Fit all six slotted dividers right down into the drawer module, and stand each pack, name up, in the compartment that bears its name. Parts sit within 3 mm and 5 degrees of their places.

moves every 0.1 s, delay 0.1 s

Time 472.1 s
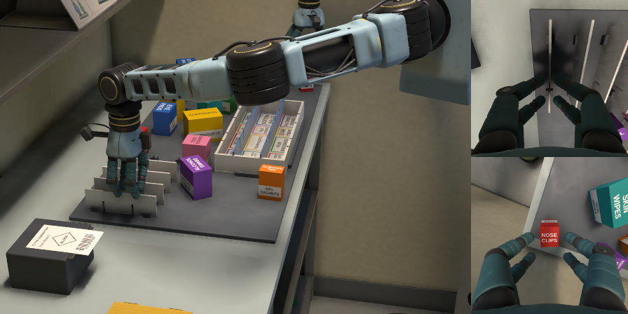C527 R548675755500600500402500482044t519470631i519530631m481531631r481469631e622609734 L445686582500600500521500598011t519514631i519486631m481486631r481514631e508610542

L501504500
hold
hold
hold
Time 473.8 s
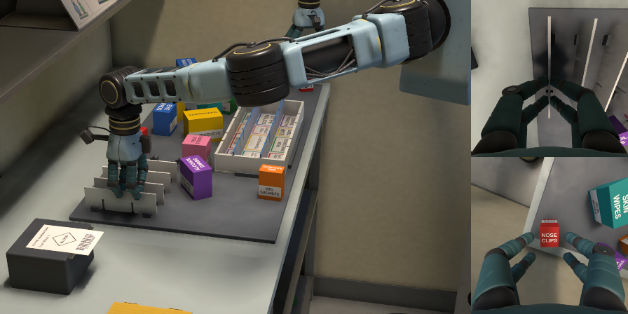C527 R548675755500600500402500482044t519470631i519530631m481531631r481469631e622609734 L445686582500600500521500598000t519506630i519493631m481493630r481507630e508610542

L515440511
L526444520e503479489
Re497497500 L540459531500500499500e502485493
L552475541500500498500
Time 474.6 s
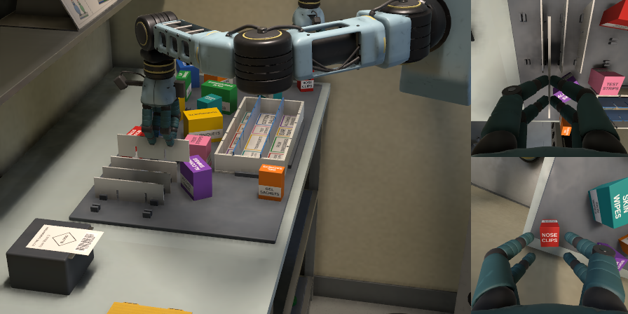C527 R548675755500600500402500482044t519470631i519530631m481531631r481469631e622608734 L464664598500600500521500598000t519506630i519493631m481493630r481507630e509603537

L568500553
R501499499 L568500554500500497500e488500531
L568500554
L568500554
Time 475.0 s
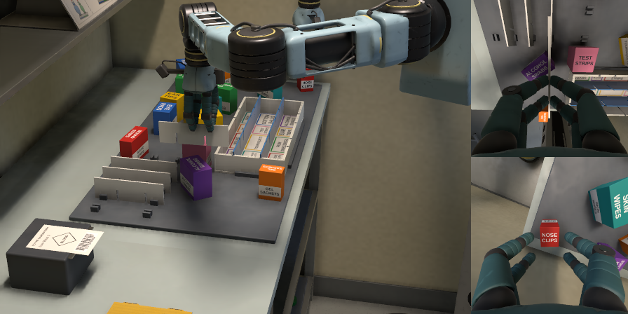C527 R548675755500600500402500482044t519470631i519530631m481531631r481469631e622608734 L483664615502600499521501598000t519506630i519493631m481493630r481507630e507603543

L567500552500500498500
L564503549
L555510541501500498500
L543519532501500498500
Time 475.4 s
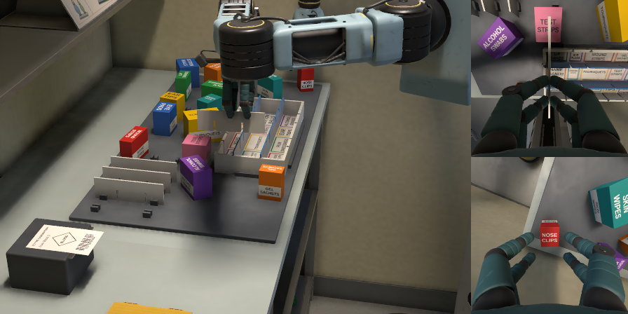C527 R548675755500600500402500482044t519470631i519530631m481531631r481469631e622608734 L503664631503600498521501598000t519506630i519493631m481493630r481507630e503604556

L528523520
L516522510
L507515504
hold
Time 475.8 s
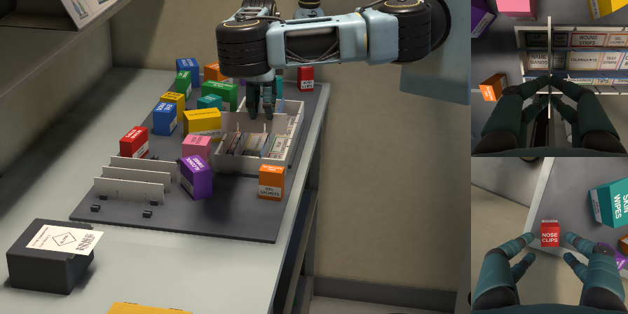C527 R548675755500600500402500482044t519470631i519530631m481531631r481469631e622608734 L513670640505600498521501598000t519506630i519493631m481493630r481507630e502607565

hold
L501501499
hold
hold
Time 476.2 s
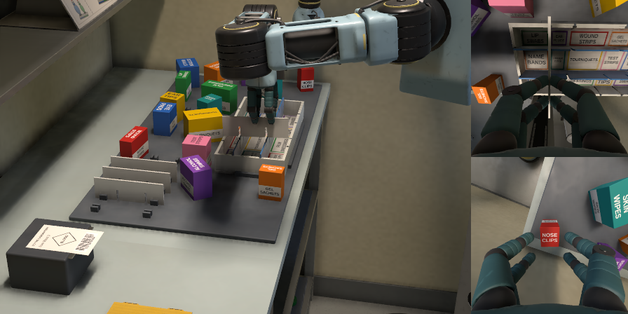C527 R548675755500600500402500482044t519470631i519530631m481531631r481469631e622608734 L514672640505600499521500598000t519506630i519493631m481493630r481507630e502608565

hold
hold
L500500498
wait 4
L500500499499501500500
L500501500
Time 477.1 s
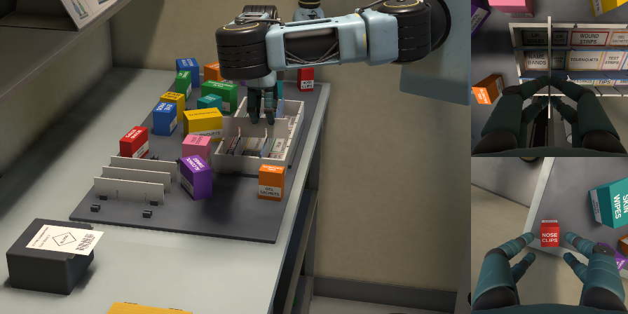C527 R548675755500600500402500482044t519470631i519530631m481531631r481469631e622608734 L514672640505600499521500598000t519506630i519493631m481493630r481507630e502608565

L500503500499501501500
L500505500
L500507499
L500507499
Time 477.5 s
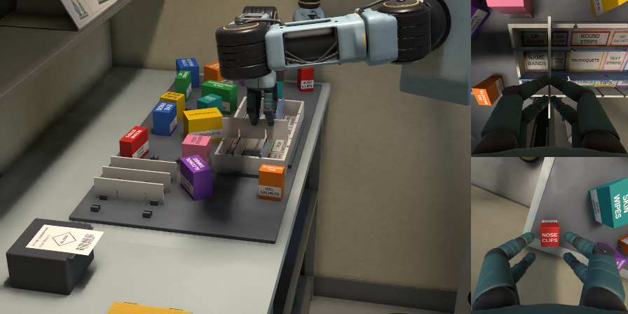C527 R548675755500600500402500482044t519470631i519530631m481531631r481469631e622608734 L514673640505600498522501598000t519506630i519493631m481493630r481507630e502608566

L500508499
L500507499500500500500
L500506500
L499504500
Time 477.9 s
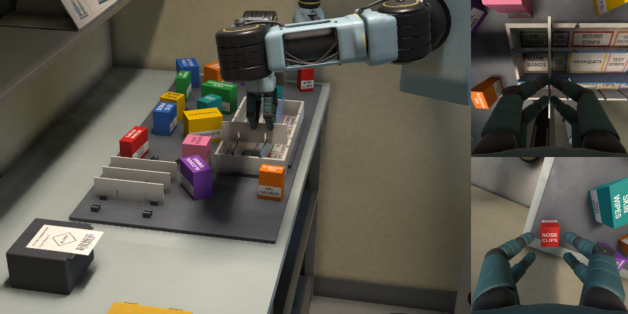C527 R548675755500600500402500482044t519470631i519530631m481531631r481469631e622608734 L514676640504600498522501598000t519506630i519493631m481493630r481507630e502609566

L499504500500500501500
L500505499501500503500
L501506499
L502507498501500504500
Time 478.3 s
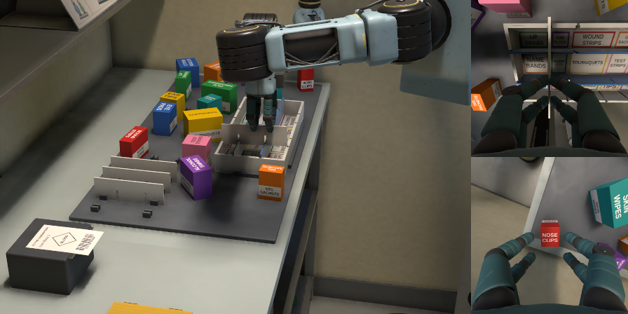C527 R549674755500600500402500482044t519470631i519530631m481531631r481469631e622608734 L514677640503600498522501598000t519506630i519493631m481493630r481507630e502610566

L502507498501500503500
L502507498501500503500
L502508499
L501508499
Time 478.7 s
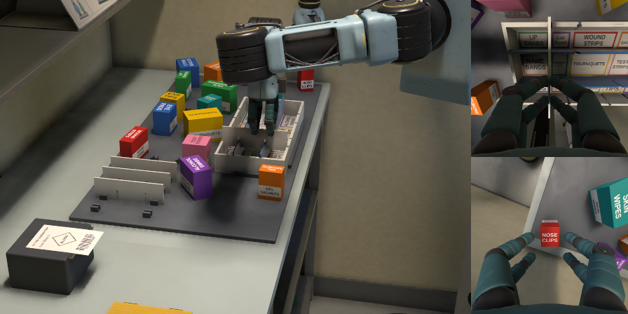C527 R548675755500600500402500482044t519470631i519530631m481531631r481469631e622608734 L514680640500600499522501598000t519506630i519493631m481493630r481507630e502611566

L501508499
L501508499
L501508498
L501508499
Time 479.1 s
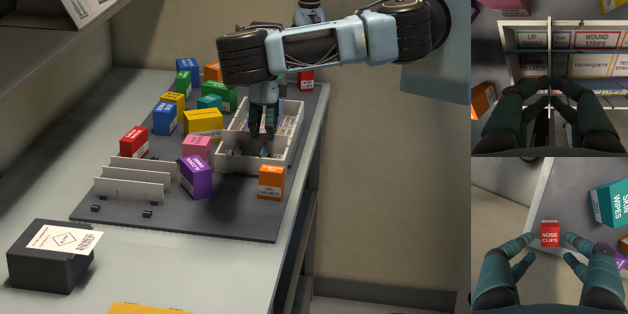C527 R548675755500600500402500482044t519470631i519530631m481531631r481469631e622608734 L514682640500600499521501598000t519506630i519493631m481493630r481507630e503612566

L501508499
L501507499
L501507499
L500507499
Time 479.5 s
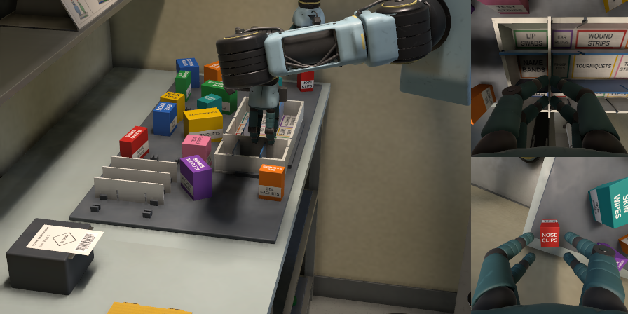C527 R548675755500600500402500482044t519470631i519530631m481531631r481469631e622608734 L514685640500600499522501598000t519506630i519493631m481493630r481507630e503613567

L500507499
L500505499
hold
L501501499
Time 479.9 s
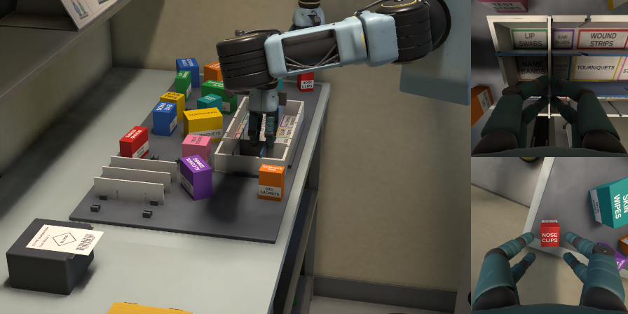C527 R548675755500600500402500482044t519470631i519530631m481531631r481469631e622608734 L514687640500600499522501598000t519506630i519493630m481493630r481507630e503614567

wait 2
Lt500491496i500515492m500515492r500486493
L501500499t500498499i500504498m500504498r500497498
L501499499t500502500i500499500m500498500r500502500
L500497499t500503500i500497500m500497500r500503500
L500491499t500504500i500496500m500496500r500504500
L498482498
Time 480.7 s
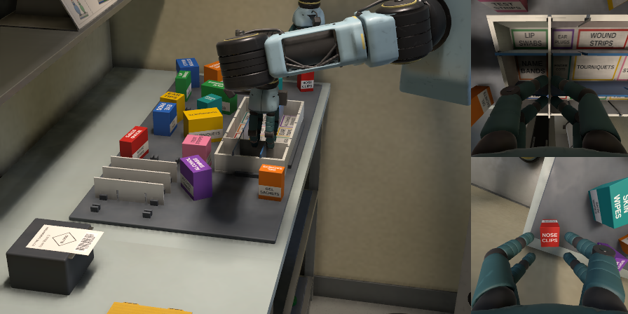C527 R548675755500600500402500482044t519470631i519530631m481531631r481469631e622608734 L514686640500600499522501598004t519510630i519490631m481490631r481510631e503614567

L490471494t500503500i500497500m500497500r500503500
L479463488t500502500e498481485
L462467479t500502500i500498500m500498500r500502500e499480474
L447476471
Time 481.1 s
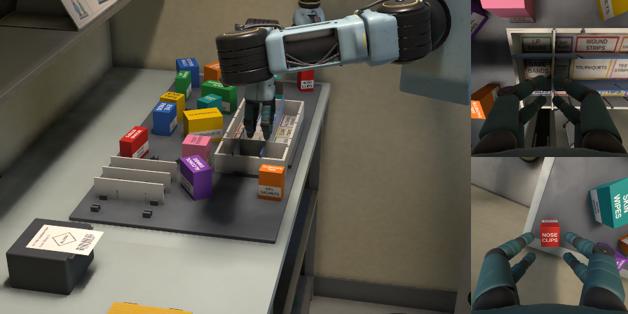C527 R548674755500600500402500482044t519470631i519530631m481531631r481469631e622608734 L509677638499600499522501598010t519513631i519487631m481487631r481513631e502609563

L435488464
L428494461
L425498459500500500500
L424499459
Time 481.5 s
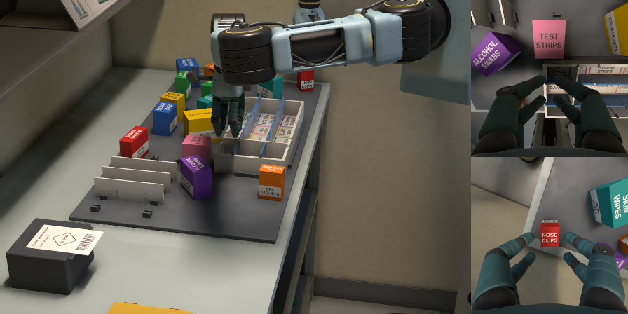C527 R548675755500600500402500482044t519470631i519530631m481531631r481469631e622608734 L492674628500600499522501598011t519514631i519486631m481486631r481514631e503607555

L424499459
L424500459
L428500461501500501500
L433500463
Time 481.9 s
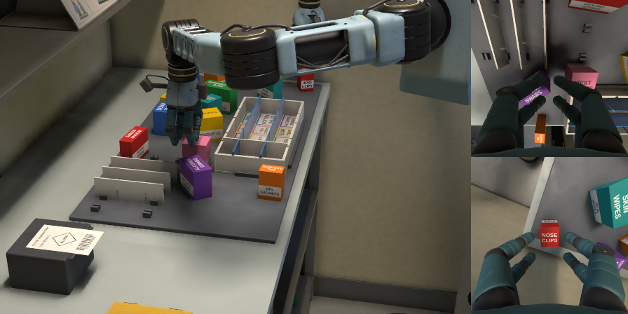C527 R548674755500600500402500482044t519470631i519530631m481531631r481469631e622608734 L469674616501600499522501598011t519514631i519486631m481486631r481514631e504606549

L447500471
L461500478
L478500487
L489499494
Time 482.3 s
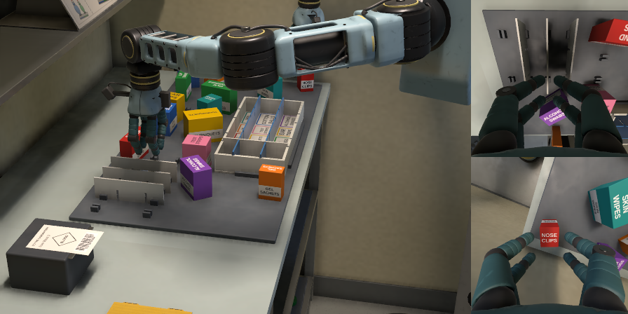C527 R548674755500600500402500482044t519470631i519530631m481531631r481469631e622608734 L453674607501600500522500598011t519514631i519486631m481486631r481514631e504607551

hold
hold
hold
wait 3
L502499500
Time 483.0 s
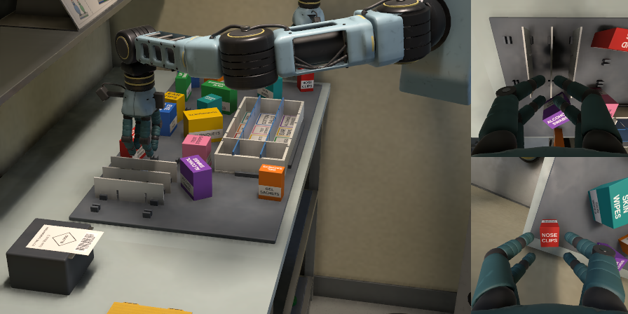C527 R548674755500600500402500482044t519470631i519530631m481531631r481469631e622608734 L451674606500600500522500598011t519514631i519486631m481486631r481514631e504607551

hold
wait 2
L501517501500499500500
L501532503
L501537503
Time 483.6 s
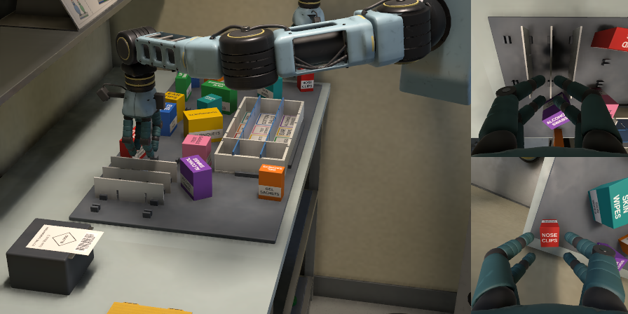C527 R548674755500600500402500482044t519470631i519530631m481531631r481469631e622608734 L451677606500600500521500598011t519514631i519486631m481486631r481514631e504608552

L501531502
L501521500500500500500
L502515499
L502511500
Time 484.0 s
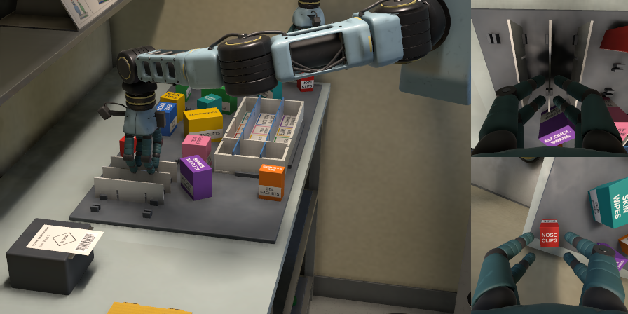C527 R548675755500600500402500482044t519470631i519530631m481531631r481469631e622608734 L451685607500600500521500598011t519514631i519486631m481486631r481514631e504611554

L501508500
hold
hold
L501500499
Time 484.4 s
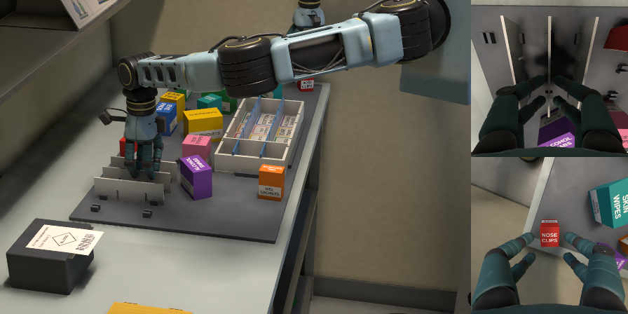C527 R548674755500600500402500482044t519470631i519530631m481531631r481469631e622608734 L451688607500600500521500598011t519514631i519486631m481486631r481514631e504612555

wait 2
Lt500496500i500504500m500504500r500496500
hold
L501500499i500504500m500504500
Lt500496500i500504500m500504500r500496500
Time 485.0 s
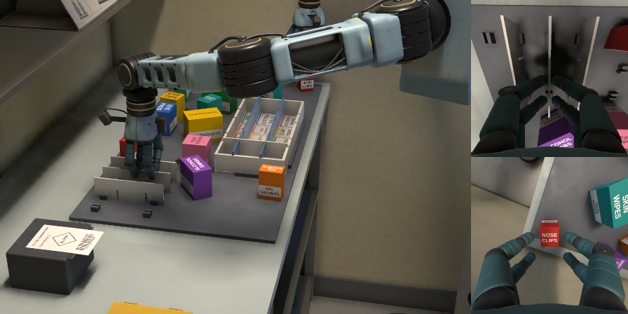C527 R548674755500600500402500482044t519470631i519530631m481531631r481469631e622608734 L451688607500600500521500598005t519510631i519489631m481489631r481511631e504612555

Li500504500m500504500
Lt500496500i500504500m500504500r500496500
Lt500498500i500503499m500503499r500497499
Lt500493496i500512494m500512494r500489494
Lt500487493i500520488m500520488r500481489
Lt500486492i500523487m500522487r500479488
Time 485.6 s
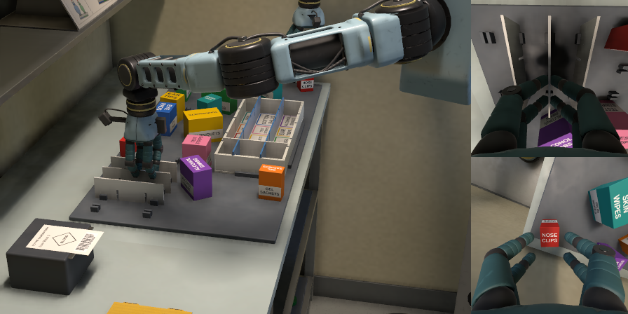C527 R548674755500600500402500482044t519470631i519530631m481531631r481469631e622608734 L451688607500600500521500598000t519507630i519493631m481493631r481507630e504612555

L501499500i500522488
Li500521488
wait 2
L501494500
L501486500
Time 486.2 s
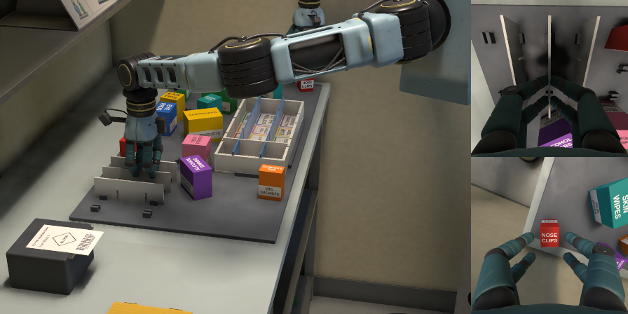C527 R548674755500600500402500482044t519470631i519530631m481531631r481469631e622608734 L451688607500600500521500598000t519506630i519493630m481493630r481507630e504612555

L502471500e498486497
L503453501
L509442508
L519440518
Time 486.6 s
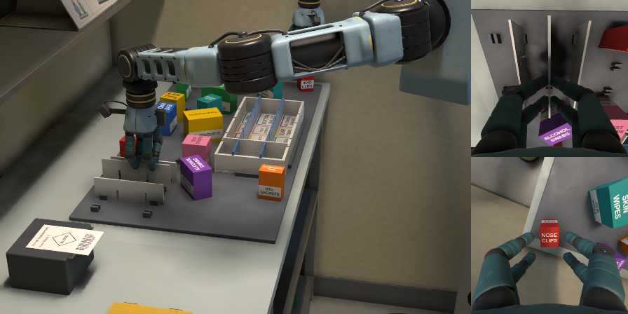C527 R548675755500600500402500482044t519470631i519530631m481531631r481469631e622608734 L451681607500600500521500598000t519506630i519493630m481493630r481507630e504609554

L531451531
L544467545499500499500
L553482555499500498500
L559492560
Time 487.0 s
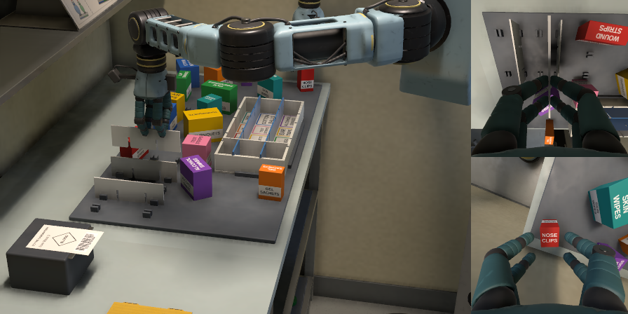C527 R548674755500600500402500482044t519470631i519530631m481531631r481469631e622608734 L460665617500600500521500598000t519506630i519493630m481493630r481507630e503603555

L562497562500500498500
L563499563500500498500
L563500563e499501546
L563500564e501499553
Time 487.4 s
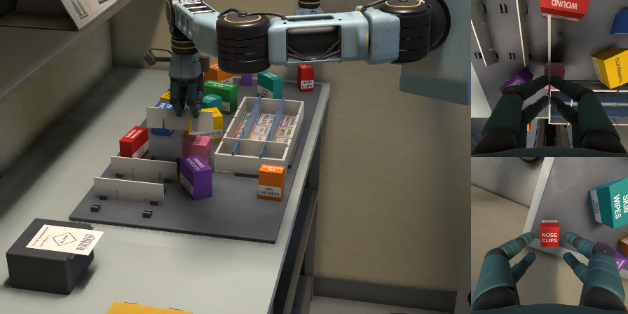C527 R548675755500600500402500482044t519470631i519530631m481531631r481469631e622608734 L475664634501600499521501598000t519506630i519493630m481493630r481507630e502604562

L563500564500500498500
L563499564
L563498563
L563499563
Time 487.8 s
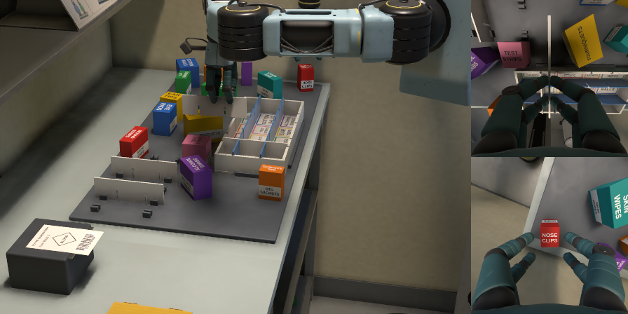C527 R548675755500600500402500482044t519470631i519530631m481531631r481469631e622608734 L493664654503600498521501598000t519506630i519493630m481493630r481507630e502603579

L562500562501500499500
L561500561501500498500
L554505554
L545514544
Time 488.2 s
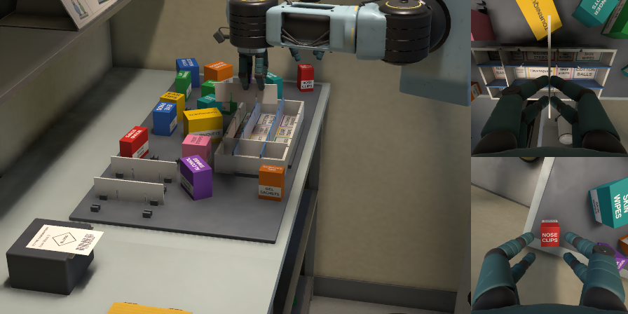C527 R548675755500600500402500482044t519470631i519530631m481531631r481469631e622608734 L512664673504600498521501598000t519506630i519493630m481493630r481507630e508604598

L532521531
L519524517
L508519507
L503512502
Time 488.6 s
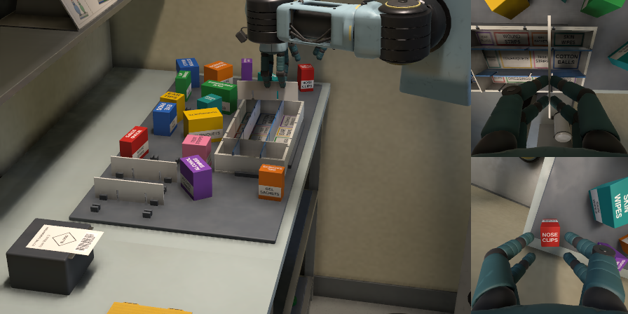C527 R549675755500600500402500482044t519470631i519530631m481531631r481469631e622608734 L523669686505600498521501598000t519506630i519493630m481493630r481507630e516607610

hold
hold
hold
hold
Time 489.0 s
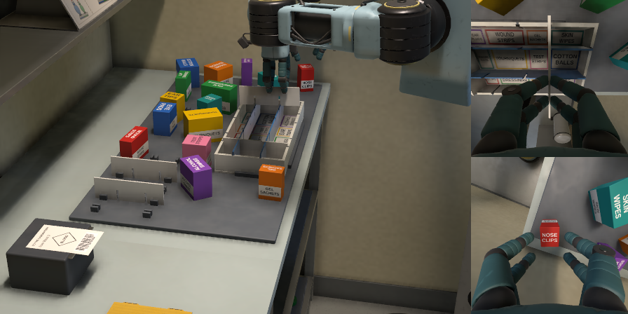C527 R548675755500600500402500482044t519470631i519530631m481531631r481469631e622608734 L524672687505600499521500598000t519506630i519493630m481493630r481507630e517609611

hold
hold
L499499497
hold
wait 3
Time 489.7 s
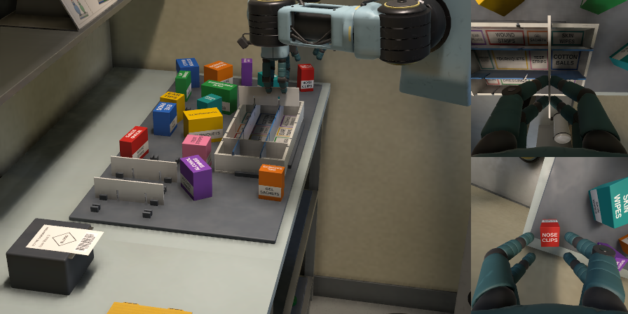C527 R548675755500600500402500482044t519470631i519530631m481531631r481469631e622608734 L524672686505600499521500598000t519506630i519493630m481493630r481507630e516609610

hold
L500501499500501500500
L500503499499501500500
L500505499
L500506499
L500507499500501500500
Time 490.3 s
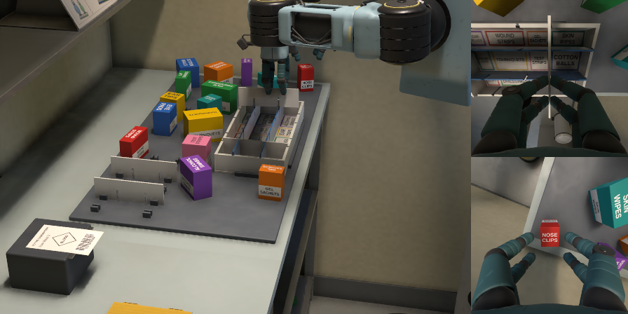C527 R548675755500600500402500482044t519470631i519530631m481531631r481469631e622608734 L523673686505600498521501598000t519506630i519493630m481493630r481507630e517609611

L500507499
L500508498
L500507499
L499505499
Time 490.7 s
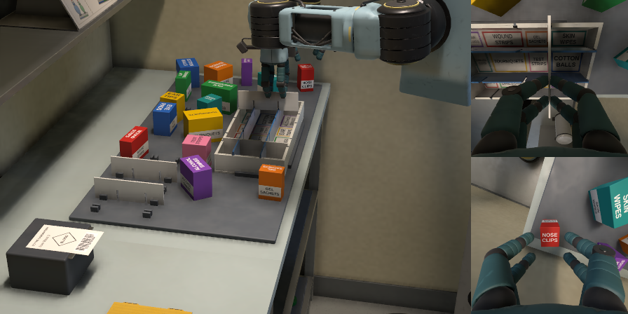C527 R548675755500600500402500482044t519470631i519530631m481531631r481469631e622608734 L523676686505600498522501597000t519506630i519493630m481493630r481507630e517610611

L499504499
L500505498501500501500
L501506498501500502500
L502507498501500503500
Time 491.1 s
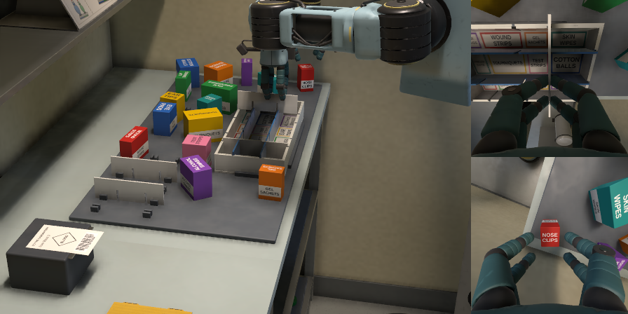C527 R549675755500600500402500482044t519470631i519530631m481531631r481469631e622608734 L523677687504600499522501597000t519506630i519493630m481493630r481507630e517611611

L502508498501500503500
L503509498t500488494r500479488
L502509498500500501500
L501509498
